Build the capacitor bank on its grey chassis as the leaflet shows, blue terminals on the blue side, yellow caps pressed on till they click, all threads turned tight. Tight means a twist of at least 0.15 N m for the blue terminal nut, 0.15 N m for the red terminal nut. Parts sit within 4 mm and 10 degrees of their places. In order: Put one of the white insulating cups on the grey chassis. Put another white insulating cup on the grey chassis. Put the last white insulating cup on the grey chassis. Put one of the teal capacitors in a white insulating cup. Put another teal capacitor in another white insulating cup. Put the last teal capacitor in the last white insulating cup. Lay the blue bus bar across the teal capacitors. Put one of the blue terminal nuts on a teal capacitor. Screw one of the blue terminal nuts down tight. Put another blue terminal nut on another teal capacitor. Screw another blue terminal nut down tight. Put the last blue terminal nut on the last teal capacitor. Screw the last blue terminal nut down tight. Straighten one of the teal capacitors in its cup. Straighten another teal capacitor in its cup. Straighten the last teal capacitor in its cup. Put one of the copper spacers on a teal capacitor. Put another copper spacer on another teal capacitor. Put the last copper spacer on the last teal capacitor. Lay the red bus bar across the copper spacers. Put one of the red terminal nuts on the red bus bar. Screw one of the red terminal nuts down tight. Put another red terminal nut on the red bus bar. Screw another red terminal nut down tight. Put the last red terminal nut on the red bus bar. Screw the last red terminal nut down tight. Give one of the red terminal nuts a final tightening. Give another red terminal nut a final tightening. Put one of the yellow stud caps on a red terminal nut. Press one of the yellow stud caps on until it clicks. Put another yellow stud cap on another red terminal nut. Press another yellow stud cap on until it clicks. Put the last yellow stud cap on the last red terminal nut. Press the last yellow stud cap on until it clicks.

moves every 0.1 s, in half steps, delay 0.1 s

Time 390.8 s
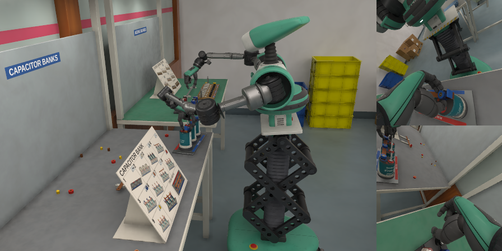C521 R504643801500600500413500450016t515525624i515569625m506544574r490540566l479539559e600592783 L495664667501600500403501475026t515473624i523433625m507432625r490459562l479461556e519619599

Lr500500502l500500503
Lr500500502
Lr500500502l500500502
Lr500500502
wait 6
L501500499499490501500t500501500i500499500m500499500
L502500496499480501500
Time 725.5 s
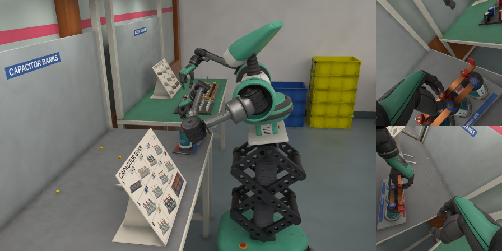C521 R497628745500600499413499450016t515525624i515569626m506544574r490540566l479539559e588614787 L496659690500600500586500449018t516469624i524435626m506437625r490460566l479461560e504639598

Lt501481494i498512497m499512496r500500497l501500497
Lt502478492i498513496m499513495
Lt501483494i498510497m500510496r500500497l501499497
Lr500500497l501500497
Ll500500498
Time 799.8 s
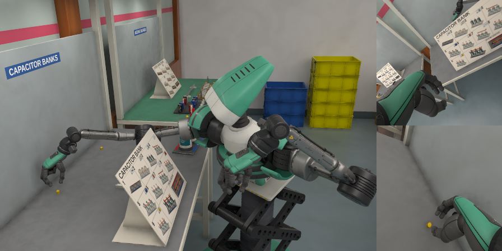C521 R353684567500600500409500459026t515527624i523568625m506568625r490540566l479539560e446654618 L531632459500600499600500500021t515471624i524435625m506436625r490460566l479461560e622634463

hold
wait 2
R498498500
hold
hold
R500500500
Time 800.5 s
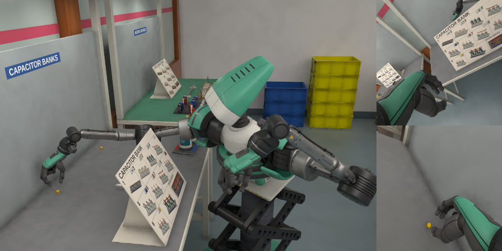C521 R352684567500600500409500459027t515526624i523568625m506568625r490540566l479539560e446653618 L531632459500600499600500500021t515471624i524435625m506436625r490460566l479461560e622634463

hold
R504506501
R510518502
R512532504
R510536504
R506536501
R502532500
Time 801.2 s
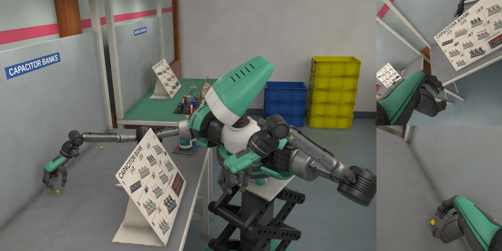C521 R354690567500600500409500459027t515526624i523568625m506568625r490540566l479539560e447657621 L531632459500600499600500500021t515471624i524435625m506436625r490460566l479461560e622634463

R500524500
hold
hold
hold
Rt500505500i500497500m500496500
hold
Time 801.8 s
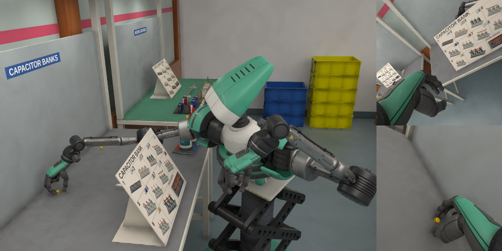C521 R355694567500600500409500459026t515526624i523568625m506568625r490540566l479539560e447659621 L531632459500600499600500500021t515471624i524435625m506436625r490460566l479461560e622634463

Rt500505500i500496500m500496500
Rt500504500i500496500m500496500
Rt500504500m500496500
Rt500505500i500496500m500496500
Rt500505500i500496500m500496500
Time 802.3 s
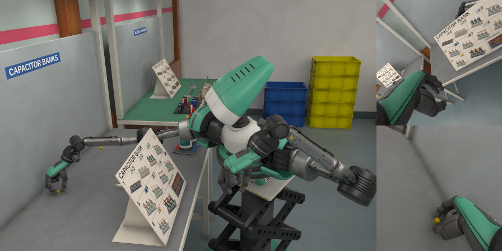C521 R355694567500600500409500459013t515533625i523562625m506561625r490540566l479539560e447659621 L531632459500600499600500500021t515471624i524435625m506436625r490460566l479461560e622634463

Rt500505500i500496500m500496500
Rt500500499i501500500m500495500
Rt500504498i500499499m500499499r500500499l500500499
Rt501509497i499497499m500498498r500500498l500500498
Rr500500497l501500497
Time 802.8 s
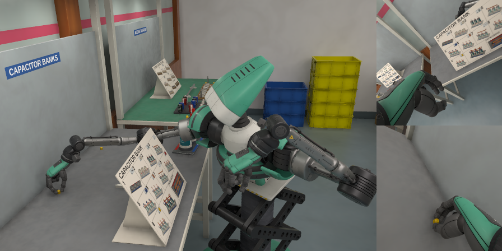C521 R355694567500600500409500459008t515535624i524559625m506557626r490540566l478539560e447659621 L531632459500600499600500500021t515471624i524435625m506436625r490460566l479461560e622634463

Rr500500497
Rm500497499r500500497l501501497
Ri499496499r500500497
Rt500507498r500500497l500500498
Rm500496498r500500497l500500498
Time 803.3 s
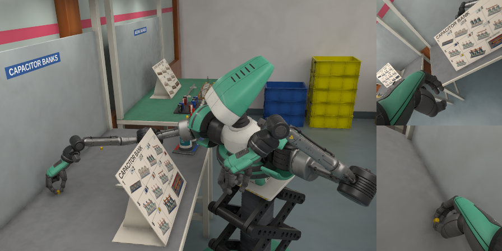C521 R355694567500600500409500459006t516538624i523560625m506558625r490540561l479540555e447659621 L531632459500600499600500500021t515471624i524435625m506436625r490460566l479461560e622634463

Rl500500498
Rr500501498l500501498
R500486500t500508497i500495498r500501498l500501498 L516498502500496500500
R500462500 L542494506500488500500
R510432498500496502500t500509497r500501499l500501499 L569486511500478500500
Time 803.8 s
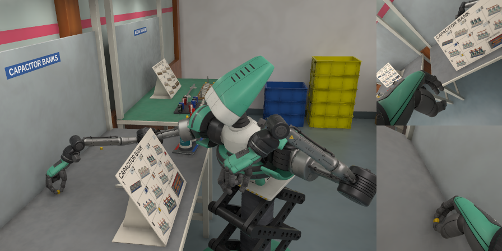C521 R354694567500600500409500459006t515537624i523559625m506558625r490541558l478541552e447658621 L532632460500600499600500500021t515471624i524435625m506436625r490460566l479461560e623634463

R528414492500490502500l500501499 L591480514500468500500
R543406486502484500500r499501499e499472522 L603480516502464498500
R554406480502480500500 L605482516502462498500
R562406479500478500500t501510497m500495498r500502499 L591488514502466498500
R566406478500476498500 L571496511502476498500e546514546
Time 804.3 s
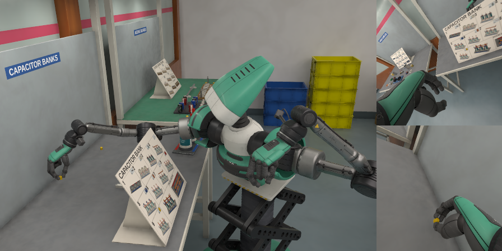C521 R363671564499600501414499449006t515538624i524559625m506558625r490542556l478542551e446652626 L556628464500600499595501530021t515472624i524435625m506436625r490460566l479461560e643636478

R566406478500476498500 L547502507502486498500e526514528
R565408476500474498500
R565410476500474498500
R566408476500474500500
R566406476500474500500 L500498500
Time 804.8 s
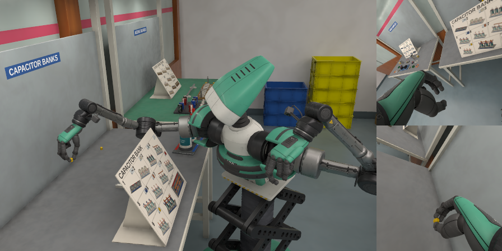C521 R378650559499600500426500433005t515538624i524559625m507558625r490543556l478542551e446647626 L564628465500600500592500538021t515471624i524435625m506436625r490460566l479461560e646638482

R568406476500474500500 L502498500
R568408476500476498500
R568410476500476498500
R566412476500478498500
R569416474500480500500e501454470
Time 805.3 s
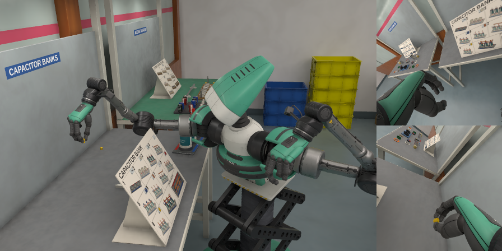C521 R397624553499600500444500417005t515538624i524559625m507558625r490543556l478542551e445636617 L564628465500600500592500538021t515471624i524435625m506436625r490460566l479461560e646638482

R565434476500484500500t502509497e502456484
R556458480500488500500e504470501
R538484488e503484509
R517494495500496498500
hold
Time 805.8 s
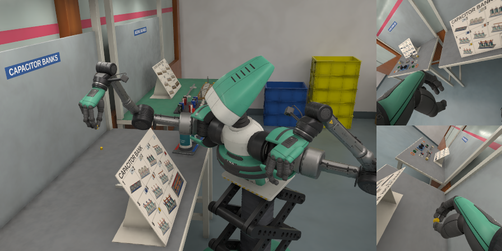C521 R410613548499600500453500412005t516538624i524559625m507558625r490543556l478542551e445629616 L565628465500600500592500538021t515471624i524435625m506436625r490460566l479461560e646638482

hold
hold
B499500497
B494498487
B487497473
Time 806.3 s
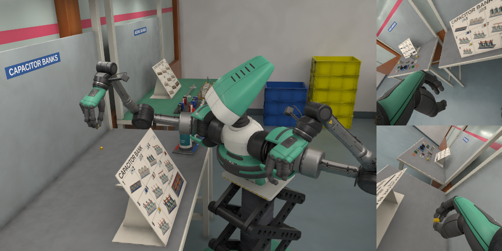C521 R411613550500600501453501412005t516538624i524559625m507558625r490543556l478542551e446629618 L563628465500600501593499537021t515471624i524435625m506436625r490460566l479461560e645638482

B480495458
B474494446
R503498506 B469492436
B465492428
B463492423
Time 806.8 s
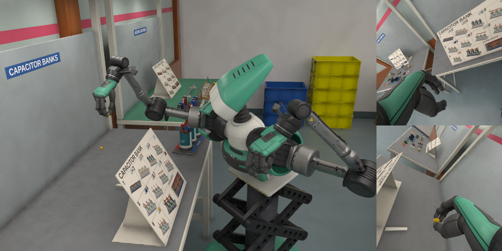C521 R414613588500600501439501421005t516538624i524559625m507558625r490543556l478542551e458629644 L551628478500600501598499521021t515471624i524435625m506436625r490460566l479461560e636638480

B463492420
B463492422
B465493426
B468493433
B473494442
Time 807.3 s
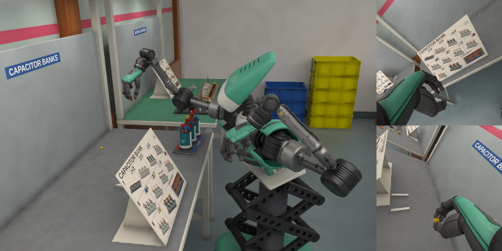C521 R434613645500600500420500441005t516538624i524559625m507558625r490543556l478542551e491629687 L535627503501600500600499494021t515471624i524435625m506436625r490460566l479461560e618638481

B479495454
B485496468
B492498483
B499498491
B506495486
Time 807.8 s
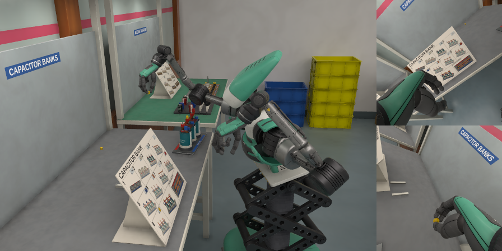C521 R448612668500600500413500451005t516538624i524559625m507558625r490543556l478542551e513629706 L531627515500600500598500482021t515471624i524435625m506436625r490460566l479461560e608638484

B511489472
B515483457
B519478445
L498498505498500501500 B522474435
B525471427
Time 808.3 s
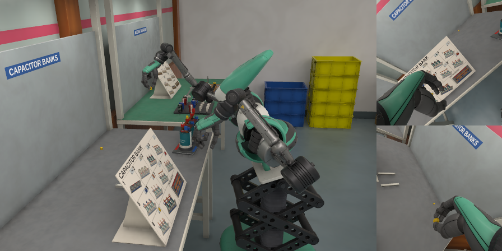C521 R449612700500600501406500466005t516538624i524559625m507558625r490543556l478542551e520629727 L507628535500600500594500466021t515471624i524435625m506436625r490460566l479461560e579638492

B526469422
L502498503 B526469421
B525469423
B524471427
B522474434
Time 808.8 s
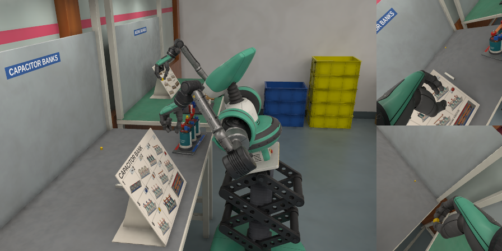C521 R463613748500600500401500490005t516538624i524559625m507558625r490543556l478542551e536629754 L479628574500600500583500444021t515471624i524435625m506436625r490460566l479461560e542638512

B519479445
B515484457
B510489471
B505495485
hold
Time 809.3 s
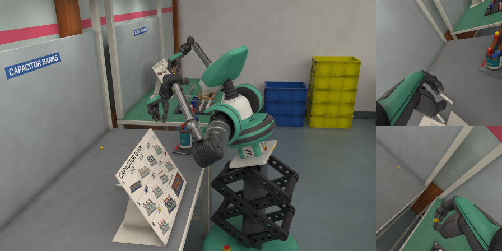C521 R478613778500600500400500506005t516538624i524559625m507558625r490543556l478542551e554629774 L466628604500600499573500431021t515471624i524435625m506436625r490460566l479461560e515638535

hold
hold
hold
hold
hold
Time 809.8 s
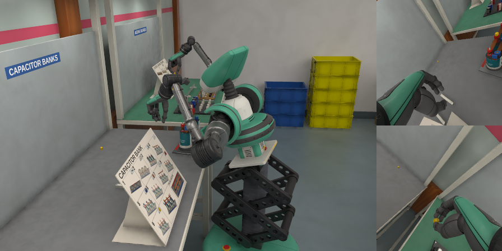C521 R478613777500600500400500506005t516538624i524559625m507558625r490543556l478542551e554629773 L466628603500600500573500431021t515471624i524435625m506436625r490460566l479461560e515638535

hold
R504502472500494500500e514498504
R505506444500486500500e516500505
R508514414500478500500e511510505
R509522398500474500500
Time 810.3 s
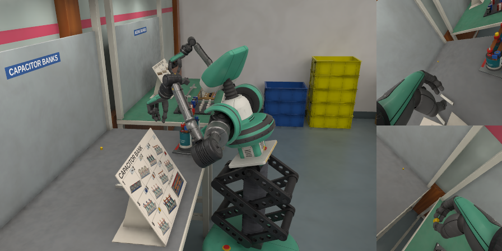C521 R479613770500600501400500500005t516538624i524559625m507558625r490543556l478542551e556629774 L466628603500600500573500431021t515471624i524435625m506436625r490460566l479461560e515638535

R510528389500470500500i499494498
R510530389498466499500
R511530388498462499500
R511530388498462499500
R511530388500460500500
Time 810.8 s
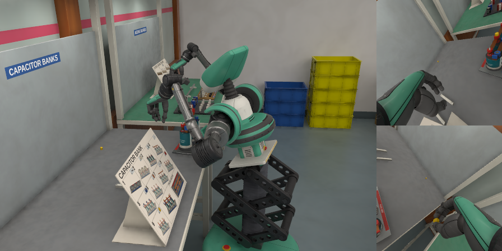C521 R482621742500600501404500471005t516538624i524559625m507558625r490543556l478542551e555634774 L466628603500600500573500431021t515471624i524435625m506436625r490460566l479461560e515638535

R509532387498460499500
R510532389498460499500e468514486
R510532389498460499500
R510532389499460502500
R510532389499460502500
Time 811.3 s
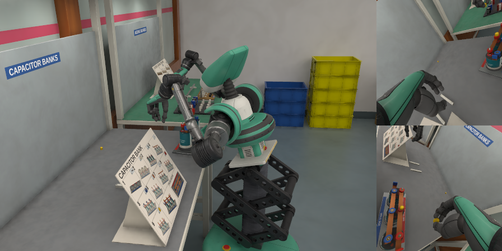C521 R486630711500600501422500437005t516538624i524559625m507558625r490543556l478542551e545640770 L466628603500600500573500431021t515471624i524435625m506436625r490460566l479461560e515638535

R510532389498462499500
R510534389498462499500
R510536389500464500500
R510538392499466502500
R509540401497472501500
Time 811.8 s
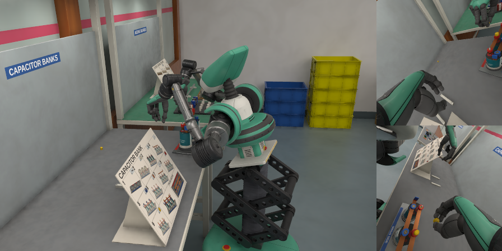C521 R489639683500600501446501416005t516538624i524559625m507558625r490543556l478542551e531643760 L466628603500600500573500431021t515471624i524435625m506436625r490460566l479461560e515638535

R508544414498476499500
R507544442500482500500
R502540471499490502500
R501524491
hold
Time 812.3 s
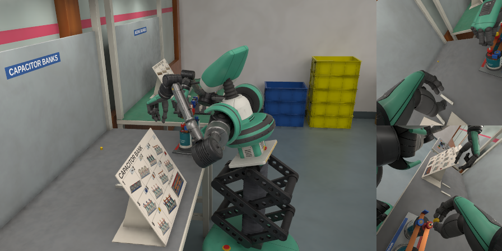C521 R490649670500600500458500409005t516538624i524559625m507558625r490543556l478542551e527649754 L466628603500600500573500431021t515471624i524435625m506436625r490460566l479461560e515638535

R502498501500500500500
R500498500
R500500500
R499504502
R498508503
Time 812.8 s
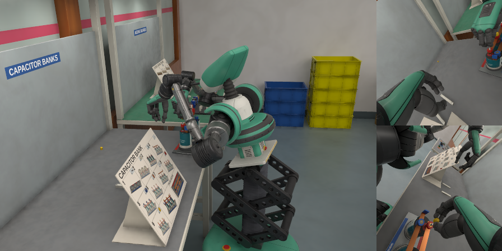C521 R490649670500600500458500409005t516538624i524559625m507558625r490543556l478542551e527649754 L466628603500600500573500431021t515471624i524435625m506436625r490460566l479461560e515638535

R498510503
R499510502
R499510502
R499510502
R499510502
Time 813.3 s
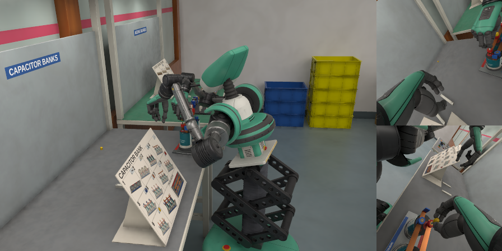C521 R490652670500600500458500409005t516538624i524559625m507558625r490543556l478542551e528651755 L466628603500600500573500431021t515471624i524435625m506436625r490460566l479461560e515638535

R500508500
R500508500
R500508500
R500510500
R500510500
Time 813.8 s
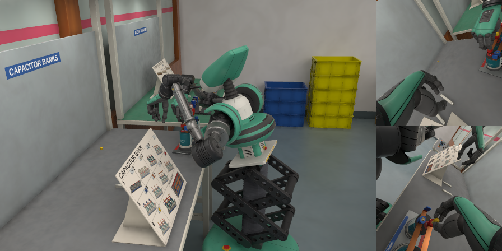C521 R490654670500600500458500409005t516537624i524559625m507557625r490543556l478542551e528652755 L466628603500600500573500431021t515471624i524435625m506436625r490460566l479461560e515638535

R502510501
R500508500
hold
hold
R500500500
hold
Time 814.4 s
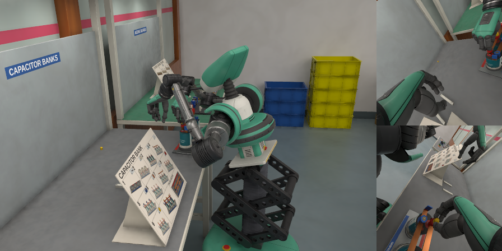C521 R489655671500600500458500409005t516537624i524558625m506557625r490543556l478542551e529653756 L466628603500600500573500431021t515471624i524435625m506436625r490460566l479461560e515638535

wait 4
Rt501506498i499497499m499497499
Rt500501500i500499500m500499500
Rt500499500i500501500m500501500
Rt500499500i500501500m501502500
R502500501t500498500i500502500m500502500
Rt500498500i500503500m500503500
Rt500495500i500505500m500505500r500499502l500499501
Rt500495500r500496504l501497503
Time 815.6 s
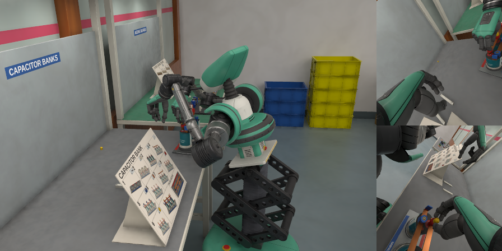C521 R490656671500600500458500409011t515534624i525561625m506560625r490543556l478542551e529653756 L466628603500600500573500431021t515471624i524435625m506436625r490460566l479461560e515638535

Ri499502500r500499505l500499504
Rr500499503l500499503
Rt500499500r499501504l500501504
R501498498
R501494498r500501503l500500502
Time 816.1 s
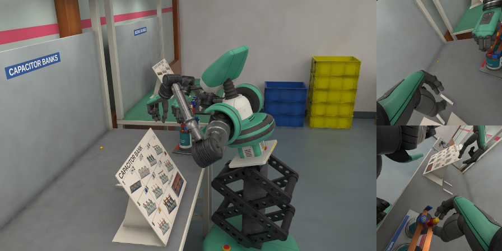C521 R490655671500600500458500409020t515529624i524565625m507564625r490541561l478540556e529653756 L466628603500600500573500431021t515471624i524435625m506436625r490460566l479461560e515638535

R499482497r500500502l500500501
R496472495
R493472486r500499501l501500501
R490482479r500499501
R488496478
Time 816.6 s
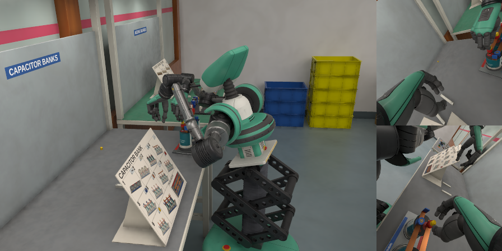C521 R489651669500600500458500409020t515529624i524565625m507564625r490541565l478540558e526649753 L466628603500600500573500431021t515471624i524435625m506436625r490460566l479461560e515638535

R489504483l500499501
R494508491
R498508496
R500508500
R502508501
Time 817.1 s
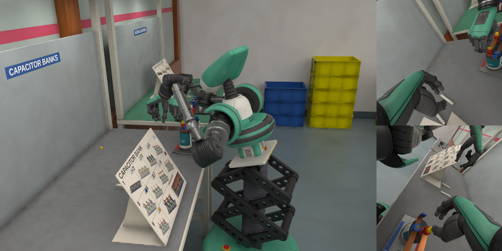C521 R487652666500600500458500409020t515529624i524565625m507564625r490540566l478539559e524650751 L466628603500600500573500431021t515471624i524435625m506436625r490460566l479461560e515638535

R502510501
R500514500
R500516500
R500518500t500498501
R500518500t500497501
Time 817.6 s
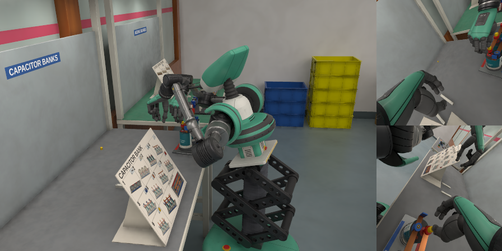C521 R487652666499600500458500409019t515531624i524565625m507564625r490540566l478539559e525650752 L466628603500600500573500431021t515471624i524435625m506436625r490460566l479461560e515638535

hold
hold
R499496502t501496502 L476484504t500502500i500497500m500497500
R500472507498504499500 L453466506
R505452529497510501500t501496501 L431446507i500498500
R513446556500516500500t500501499 L425434509
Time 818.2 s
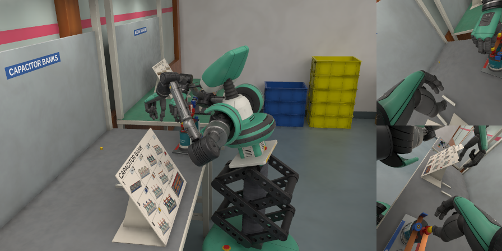C521 R487649667500600500456500410022t515527625i524565625m507564625r490540566l478539559e525648752 L460623603500600500573500431025t515473624i524433625m506433625r490460566l479461560e505635538

R524456585500522500500 L424422510502498501500
R526470603500526500500 L423418512
R526482610500530500500 L425414516499496502500e408458583
R527488613500532500500 L428414522499494502500e427442583
R527492613500532500500 L433414530499492502500e449430579
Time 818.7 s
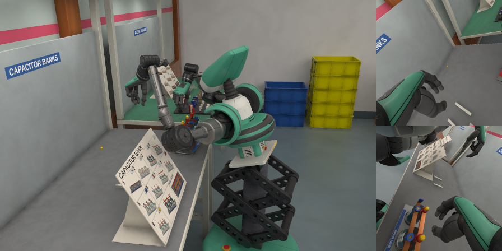C521 R491641687500600500440500420021t515529624i524565625m507564625r490540566l478539559e536647763 L442606605501600501574500432026t515473624i524433625m506433625r490460566l479461560e484628552

R530494612501534498500 L436416540499490502500e468420575
R528496611501534498500 L438422555499488502500e484414573
R528498611501534498500 L441432569499486502500e490420577
R527502613500534500500 L445452584501484503500
R527502613500534500500 L448472595501482503500
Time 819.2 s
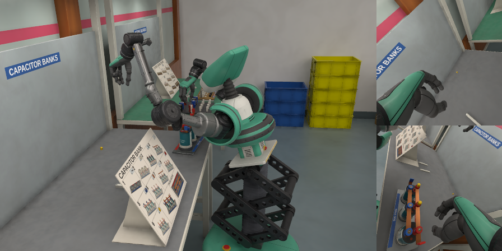C521 R498640719500600500418500443021t515529624i524565625m507564625r490540566l478539559e565648777 L424585619501600500580499440026t515473624i524433625m506433625r490460566l479461560e474605576

R525504612501532498500e599492512 L452496603501478503500
R525506612501530498500e604484505 L458516604499478502500
R526512607501528498500 L462536602499476502500
R524516602500524500500 L464546596501476503500
R520520580500518500500 L466558590502476501500
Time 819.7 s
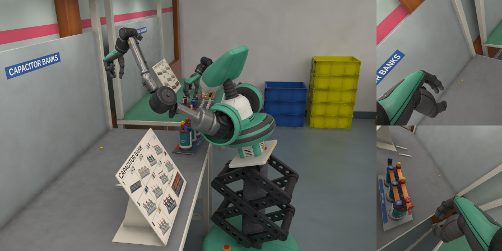C521 R504641745500600499406500466021t515529624i524565625m507564625r490540566l478539559e586646778 L413586641501600500589499455026t515473624i524433625m506433625r490460566l479461560e471602591

R513518556500514500500 L467568584502476501500
R506512528 L466576578500476500500e486524532
L466582571500476500500e486522532
L466586564500478500500
L465592558500480500500
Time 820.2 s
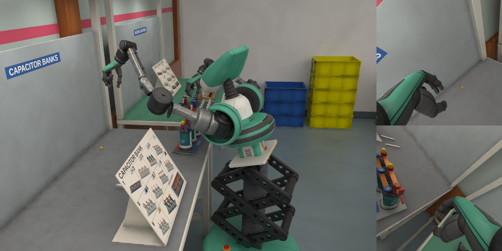C521 R507645757500600499403500475021t515529624i524565625m507564625r490540566l478539559e599641776 L403606664500600500597500476026t515473624i524433625m506433625r490460566l479461560e466608603

R500498500 L463594550502480501500
L462596544502482501500
L461598534500484500500
L462602530500486500500
L460604524500488500500
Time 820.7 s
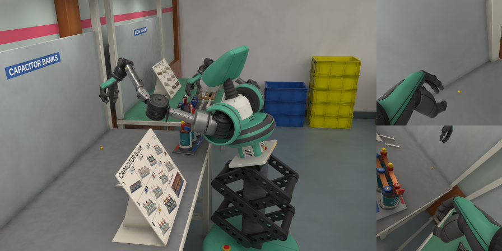C521 R507645758500600499403500475021t515529624i524565625m507564625r490540566l478539559e599641776 L393631675500600500600500492026t515473624i524433625m506433625r490460566l479461560e462618610

L459604519502490501500
L459604512502492501500
L459604504500494500500
L460606500500496500500e495540508
L461604498
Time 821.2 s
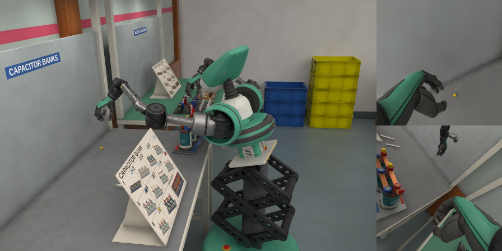C521 R507645758500600499403500475021t515529624i524565625m507564625r490540566l478539559e599641777 L384655678500600500600500499026t515473624i524433625m506433625r490460566l479461560e460628613

L464598493
L467588493
L472576489
L478562490
L487536494
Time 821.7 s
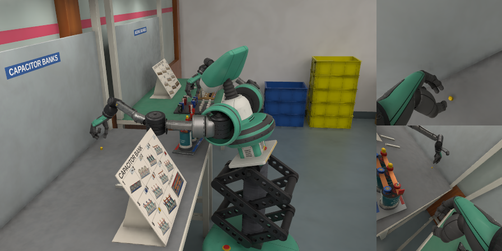C521 R506645758500600499403500475021t515529624i524565625m507564625r490540566l478539559e599642777 L374681676500600500600500499026t515473624i524433625m506433625r490460566l479461560e460639616

hold
hold
hold
hold
hold
